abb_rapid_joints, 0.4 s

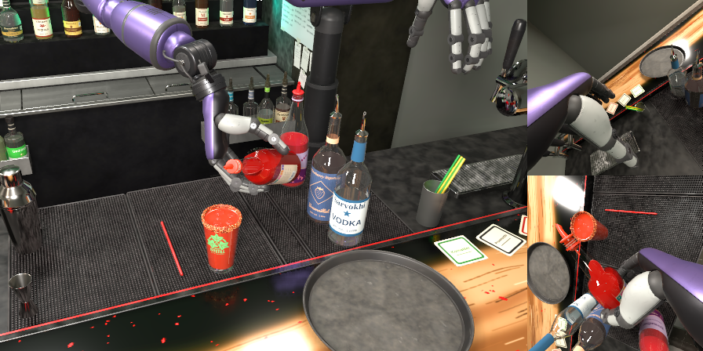R joints 0 79 -16 117 73 -44 144, 689 -510 172, 57 74 -36, 8 -48 -87, 82, tips 26 28 218, 36 135 219, 6 138 220, -22 137 213, -48 132 191. L joints 100 15 -83 110 -116 98 -88, 663 -42 427, 0 0 -100, -100 0 0, 168, tips 26 18 216, 37 -182 218, 7 -183 219, -22 -184 213, -49 -181 180. Torso joints 787. Camera 1722 -982 865, -77 34 -54, 37 93 5
T_ROB_R: MoveAbsJ [0.3,79.3,-16.4,117.2,73.1,-44.4,144.1], vmax, fine, tool0;
T_ROB_R: g_MoveTo 82.5;
T_ROB_R: Set_thumb [26.0,27.9,217.6];
T_ROB_R: Set_index [36.3,134.9,219.5];
T_ROB_R: Set_middle [6.4,138.3,219.7];
T_ROB_R: Set_ring [-21.8,137.1,213.4];
T_ROB_R: Set_little [-47.7,132.1,191.2];
T_ROB_L: MoveAbsJ [99.7,14.5,-83.2,110.1,-115.9,98.4,-87.9], vmax, fine, tool0;
T_ROB_L: g_MoveTo 168.0;
T_ROB_L: Set_thumb [26.3,18.5,216.2];
T_ROB_L: Set_index [36.8,-182.3,218.3];
T_ROB_L: Set_middle [7.0,-182.9,219.3];
T_ROB_L: Set_ring [-21.9,-184.0,212.7];
T_ROB_L: Set_little [-49.0,-180.8,180.0];
Set_torso [787.0];

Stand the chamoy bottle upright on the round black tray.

T_ROB_R: MoveAbsJ [2.8,77.4,-16.8,115.8,77.2,-47.6,142.4], vmax, fine, tool0;
T_ROB_R: g_MoveTo 67.2;
T_ROB_R: Set_thumb [27.7,59.1,212.5];
T_ROB_R: Set_index [35.8,116.1,216.8];
T_ROB_R: Set_middle [7.0,125.4,217.1];
T_ROB_R: Set_ring [-21.3,131.3,212.6];
T_ROB_R: Set_little [-47.7,131.9,191.2];
T_ROB_L: MoveAbsJ [99.7,14.6,-83.2,110.2,-116.0,98.3,-87.9], vmax, fine, tool0;
